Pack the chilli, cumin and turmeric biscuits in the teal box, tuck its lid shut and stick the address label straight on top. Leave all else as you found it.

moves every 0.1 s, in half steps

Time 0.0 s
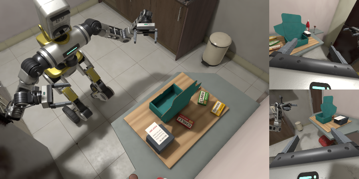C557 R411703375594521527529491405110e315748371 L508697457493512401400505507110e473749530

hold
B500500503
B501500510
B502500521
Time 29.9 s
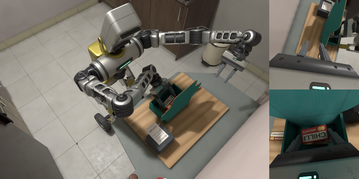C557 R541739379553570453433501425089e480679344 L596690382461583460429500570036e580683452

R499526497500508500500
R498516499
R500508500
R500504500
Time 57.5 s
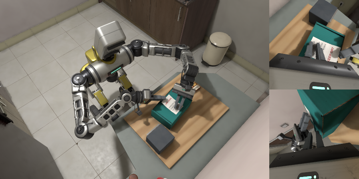C557 R533730380597524507475594523013e423743339 L549734366471573438411503546012e568727464

R447484477
R435474460e415474489 L496502503
R428468446 L489494508501500498500
R427462439500498500540 L473488525
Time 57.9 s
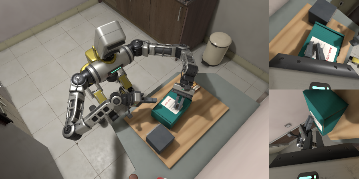C557 R519725373597524507475594523013e407739338 L548733367471573439411504546012e569726465

R430460436500498500540 L454492542504500502500
R435454436500500500530 L453504544505500504500
R440452439 L469518528
R452460451 L488522512500500500500
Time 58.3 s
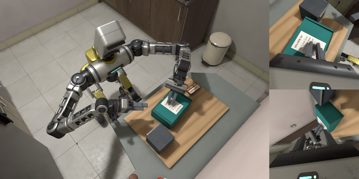C557 R504715359597524507475594523060e388734340 L540734374470574440411502545012e570727470

R470472466 L496512505495502496500
R485486480 L496506500498502495500
R494496493 L495494497
L487488490504500502500
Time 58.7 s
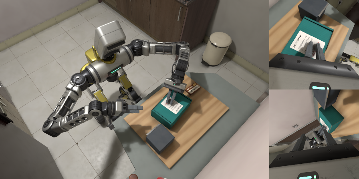C557 R500711354597525508474594523060e385733341 L539734375472573438411505546012e570727471

R500500500 L482490478505500504500
L481504475505500504500
L487518485503500504500
L495520496500500500500
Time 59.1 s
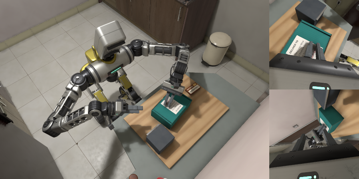C557 R500711354597525508474594523060e385733341 L535734371470574440411501546012e569726466

L498512499495500496500
L502506496498500495500
L505494494
L517488483502500501500
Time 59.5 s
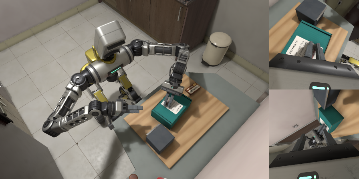C557 R500711354597525508474594523060e385733341 L535734370472573438411505546012e569726466

L531488471503500504500
L531502471505500504500
L520516481
L510520494
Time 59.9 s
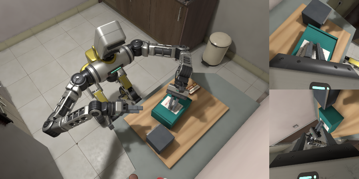C557 R500711354597525508474594523060e385733341 L541734365470574440411501546012e568726461

L504512497500500500500
hold
L503512499
hold
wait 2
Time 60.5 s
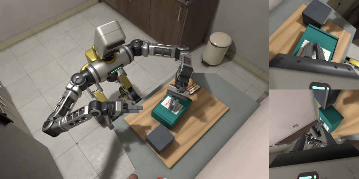C557 R500711354597524508474594523060e385733341 L541734365470574439411501546012e568726462

R504502497
hold
hold
R501500498
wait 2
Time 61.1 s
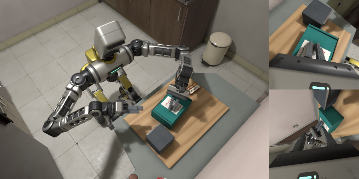C557 R500711354597524508474594523060e385733341 L541734365470574439411501546012e568726462

L503512499499500497500
L503510499496500494500
L507500503
L514490513
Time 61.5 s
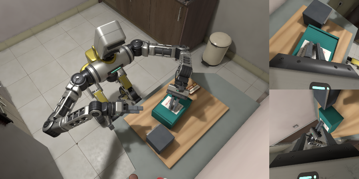C557 R500711354597524508474594523060e385733341 L542734365471573438411505546012e568726462

L533488533504500502500
L543494549505500504500
L535510539
L517520519
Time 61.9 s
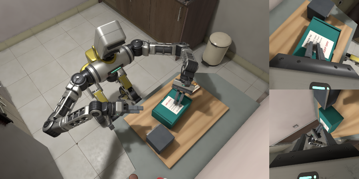C557 R500711354597525508474594523060e385733341 L549734373470574440411502546012e570727469

L506518507499500497500
L503510504498500495500
L497500505500500496500
L493490510
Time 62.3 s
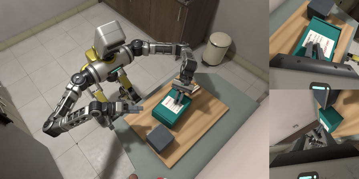C557 R500711354597525508474594523060e385733341 L549734374472573438411505546012e570728471

L476488522504498502500
L466496530505500504500
L473512525505500504500
L485522513
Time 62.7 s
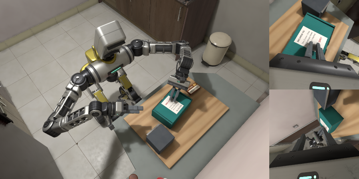C557 R500711354597525508474594523060e385733341 L544733379470574440411502546012e570728474

L494518504496500498500
L497510501496502494500
L499504502500502496500
L500492504501500498540
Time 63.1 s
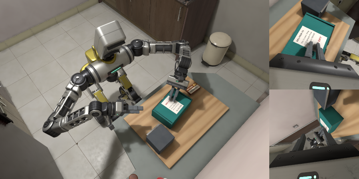C557 R500711353597525508474594523060e385733341 L543734380472573438411505546012e570728476

L508472515502500501540
L519454529500500500540
L533450547500500500518
L544452562
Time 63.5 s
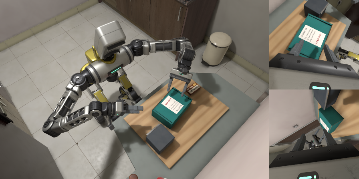C557 R500711353597525508474594523060e385733341 L549725388472573438411505545070e570726480

L545456568
L541464563
L532474546
L520484527
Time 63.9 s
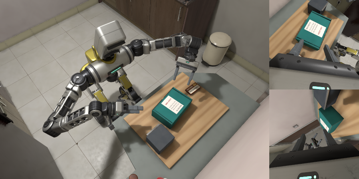C557 R500711354597525508474594523060e385733341 L557718399472573438411505546070e570724488

L509492513
hold
L500500500
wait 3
R499500502
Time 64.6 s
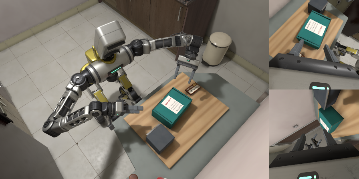C557 R500711354597525508474594523060e385733341 L557717400472573438411505545070e570724489

hold
hold
hold
hold
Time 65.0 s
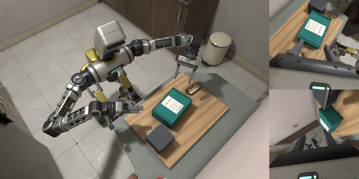C557 R500711354597525508474594523060e385733341 L557717400472573438411505545070e570724489

hold
hold
hold
hold
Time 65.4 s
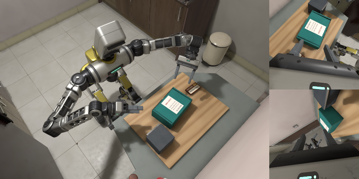C557 R500711354597525508474594523060e385733341 L557717400472573438411505545070e570724489

done
